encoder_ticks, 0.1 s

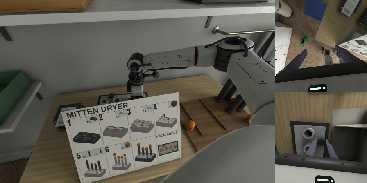R joints 91 48 -103 94 -90 78 167, 487 -257 93, 0 0 -100, -86 51 0, 34. L joints 115 60 -96 117 108 -98 69, 381 259 276, 0 0 -100, 20 -98 0, 128. Torso joints 394. Base. Head -32 42. Camera 141 -45 569, 63 -39 -67, -53 -85 0
3081,2589,876,3123,1019,2932,3953,34,3353,2732,951,3384,3275,935,2835,128,394,0,0,2048,1684,2526

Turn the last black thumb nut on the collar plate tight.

3081,2588,877,3121,1022,2933,3949,45,3353,2732,951,3384,3276,935,2836,128,394,0,0,2048,1684,2526
